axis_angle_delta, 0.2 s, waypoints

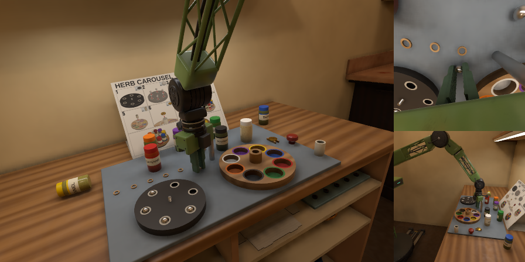R 1010 65 13, 0 0 -100, 38 -93 0, 15. Base. Camera 512 274 372, 84 -37 -39, -44 -89 -11

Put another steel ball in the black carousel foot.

position: -1.7 1.1 1.9; rotation: 0.24 0.74 -0.63 0.5; gripper: 1.2
base: 0.0 0.1 0.0
